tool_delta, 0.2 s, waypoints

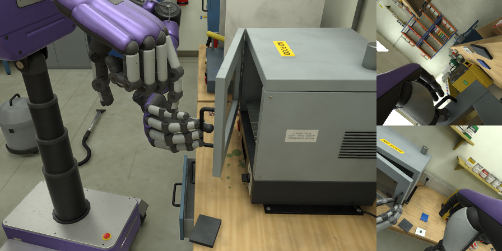R -107 308 601, 0 100 0, 97 0 -25, 79, tips 27 10 218, 26 154 219, 11 76 130, -17 70 116, -37 68 104. L 29 516 785, 86 -17 -49, 50 0 87, 39, tips 26 -49 217, 36 -115 219, 7 -115 219, -22 -115 213, -48 -119 191. Camera 772, -1 53 85, 100 1 0

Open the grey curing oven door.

R499498499500500500499t500500500i499500500m500500500r500500500l500500500 L498500500t500500500i500500500m500500500l500500500
